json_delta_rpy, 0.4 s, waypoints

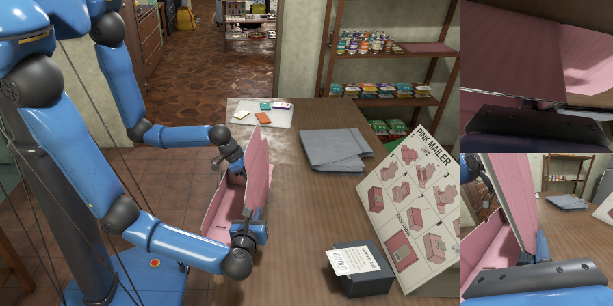R 544 -128 883, 23 95 -18, 96 -20 19, 6. L 549 83 825, 55 -13 -83, 23 97 0, 6. Base. Camera 504 -820 1571, -4 83 -56, 100 3 -2

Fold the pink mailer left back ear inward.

{"right": {"position": {"x": -0.3, "y": 0.2, "z": 0.0}, "rotation": {"roll": 0.2, "pitch": -0.2, "yaw": 0.2}, "grip": 0.35}, "left": {"position": {"x": 0.0, "y": 0.5, "z": -1.9}, "rotation": {"roll": 0.1, "pitch": -0.4, "yaw": 0.0}, "grip": 0.00}, "base": {"forward": 0.0, "left": -0.3, "turn_left": 0.0}}
